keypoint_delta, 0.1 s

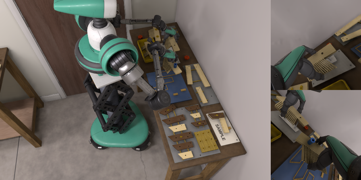R 175 1038 974, 6 100 -3, 91 -4 40, 83, tips 16 -2 124, 24 96 125, 6 96 125, -10 43 56, -22 42 51. L 213 1055 1195, 2 100 1, -98 2 -21, 84, tips 15 2 125, 23 -97 127, 6 -95 125, -10 -43 56, -22 -41 51. Base. Camera 2033, -3 81 59, 100 4 0

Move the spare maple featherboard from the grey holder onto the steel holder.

R500500500513499506486500494t501531499i499483501m500484499r500500500l501500500 L499504500515500503486501497t501468500i500510502m500516499r500500500l501501501 B500500500
